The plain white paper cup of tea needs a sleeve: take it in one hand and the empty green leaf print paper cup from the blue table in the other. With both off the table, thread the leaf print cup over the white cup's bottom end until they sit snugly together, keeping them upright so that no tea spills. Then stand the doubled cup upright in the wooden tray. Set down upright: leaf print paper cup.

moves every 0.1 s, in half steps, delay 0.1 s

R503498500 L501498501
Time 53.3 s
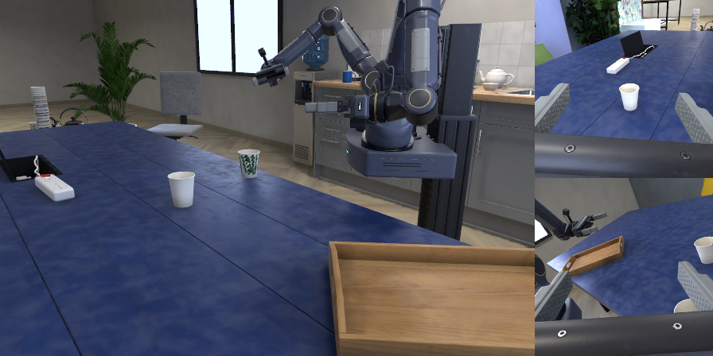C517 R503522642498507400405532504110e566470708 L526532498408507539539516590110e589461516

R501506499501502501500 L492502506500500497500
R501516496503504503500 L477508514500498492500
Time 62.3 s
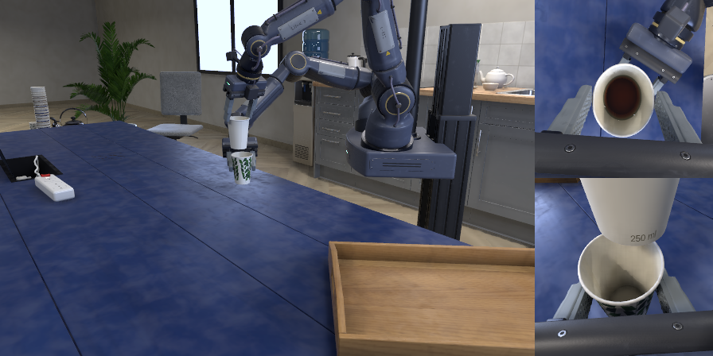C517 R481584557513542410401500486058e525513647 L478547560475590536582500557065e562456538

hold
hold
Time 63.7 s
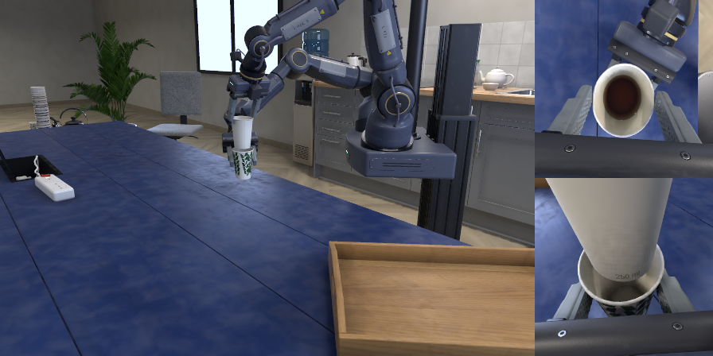C517 R481578556514542411401500485058e526509646 L480547561476590536584500555065e563455538

R503440503
R504446501
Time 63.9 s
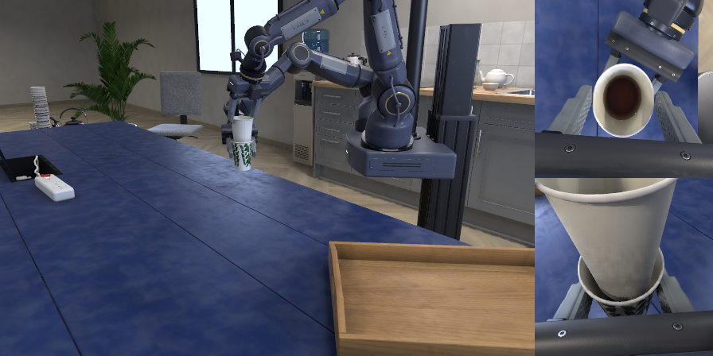C517 R481571556514543411401500485058e527504647 L480547561476590536584500555065e563455538

R503452500
R501462501
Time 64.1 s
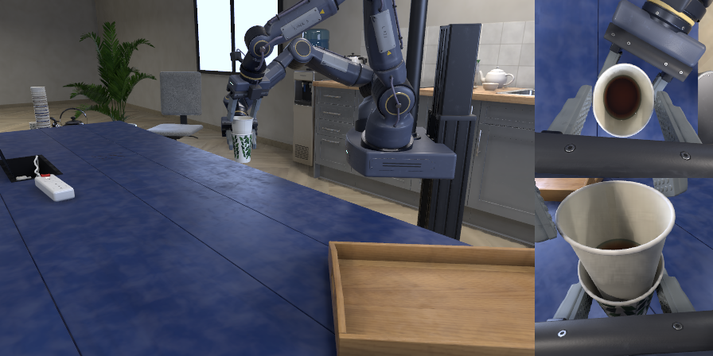C517 R481566556514543411401500485058e529500648 L480547561476590536584500555065e563455538

R501470501
R501476501
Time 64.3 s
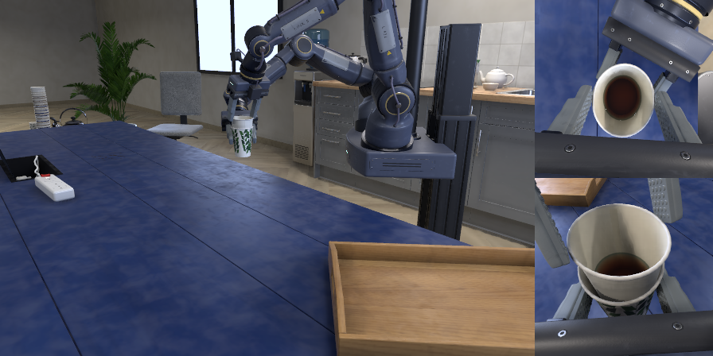C517 R481562556514543411401500484058e529498648 L480547561476590536584500555065e563455538

R503484503
R503490503497500500497
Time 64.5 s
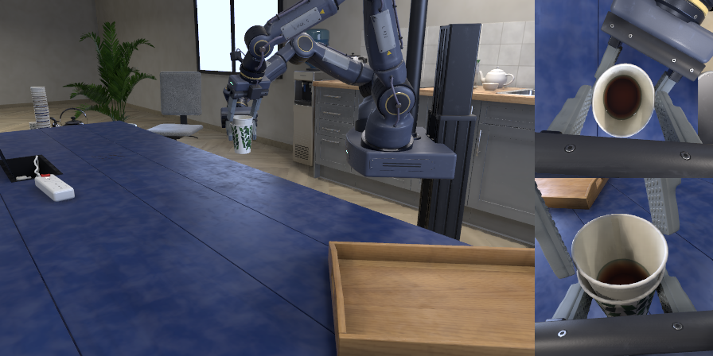C517 R481560556514543411401500484059e530497648 L480546561476590537584500554066e563455538

hold
hold
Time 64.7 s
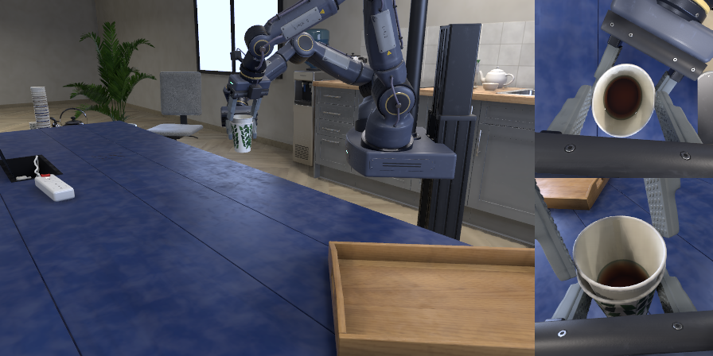C517 R481559556514542411401500484060e530497648 L480546561476590537584500554066e563455538

R501496501500500500500
hold
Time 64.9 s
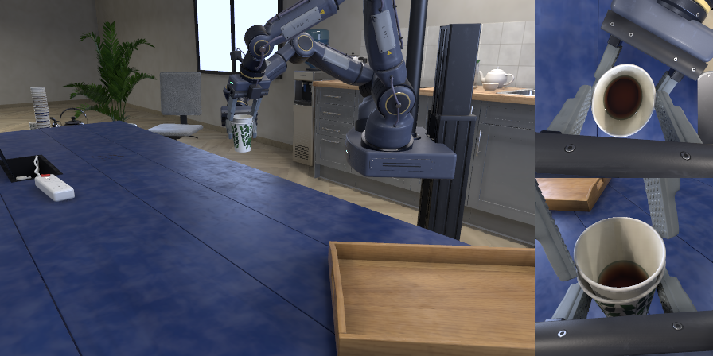C517 R481559556514542410401500484059e530497648 L480546561476590537584500554066e563455538

hold
hold
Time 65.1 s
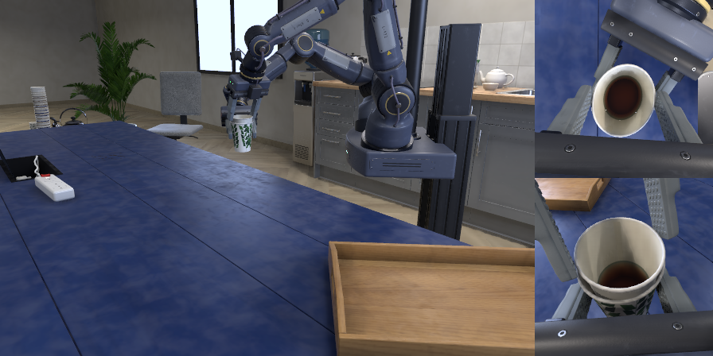C517 R481559556514542410401500484059e530497648 L480546561476590537584500554066e563455538

L503500503500500500524
hold
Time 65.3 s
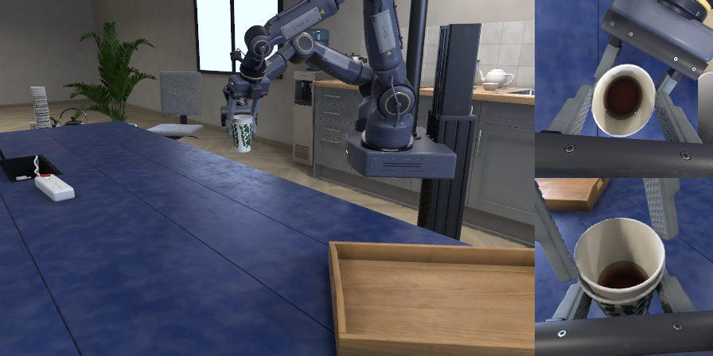C517 R481559556514542410401500484059e530497648 L480546561476590537584500554066e563455538

hold
hold
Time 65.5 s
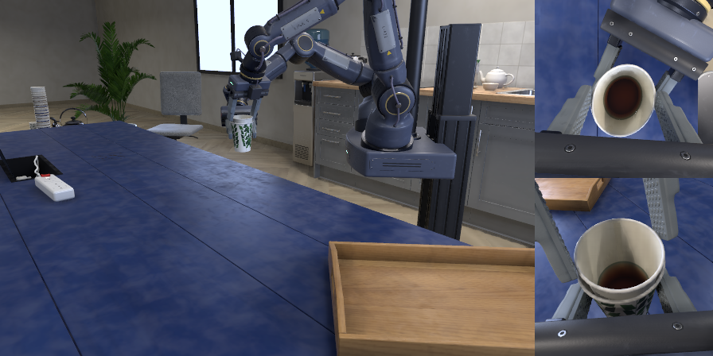C517 R481559556514542410401500484059e530497648 L480547561476590537584500554068e563455538

hold
hold
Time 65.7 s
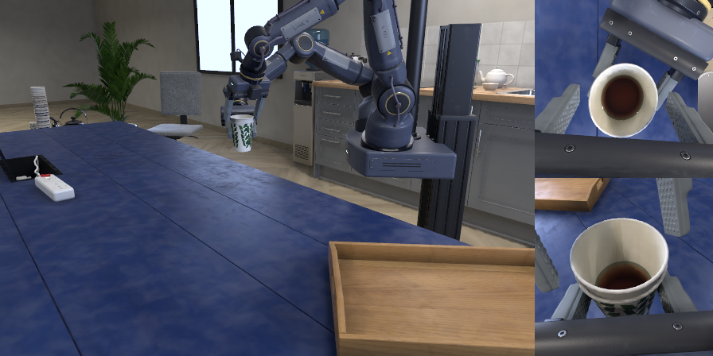C517 R481558556514542410401500484061e530497648 L480547561477590537584500554090e563455538

hold
R503498503500500500492
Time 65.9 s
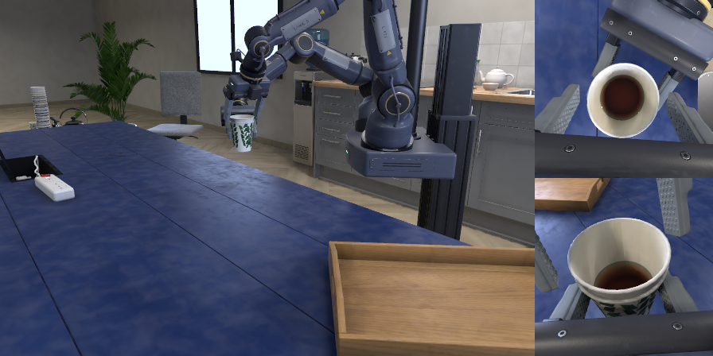C517 R481558556514542410401500484063e530497648 L480547561477590537584500554090e563455538

hold
L503498500
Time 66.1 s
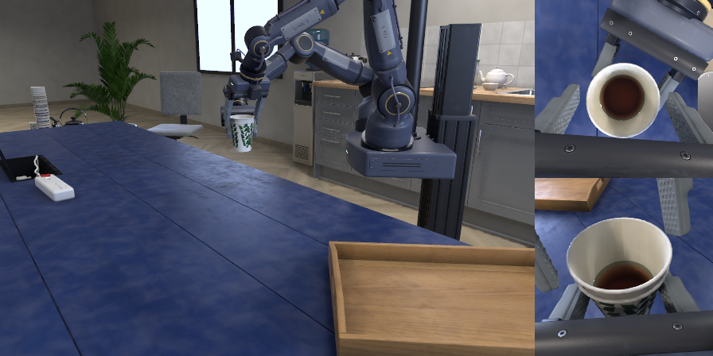C517 R481559556514542410401500484064e530497648 L480547561476590537584500554090e563455538

hold
hold
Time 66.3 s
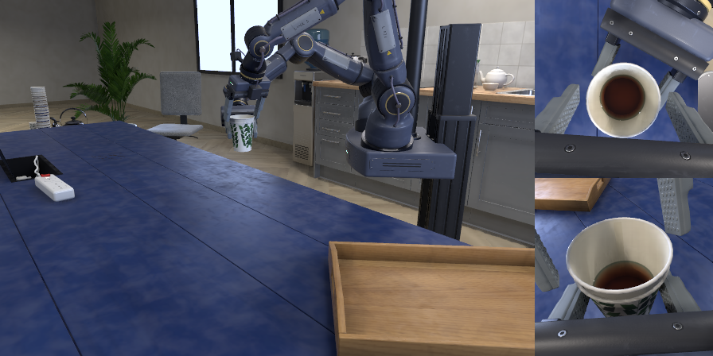C517 R481559556514542410401500484064e530497648 L480547561476590537584500554090e563455538

hold
L500516506
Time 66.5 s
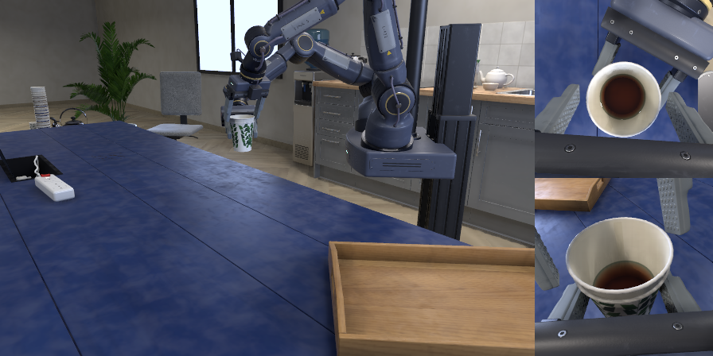C517 R481559556514542410401500484065e530497648 L480547561476590537584500554090e563455538

L498530509e478510494
L499524507
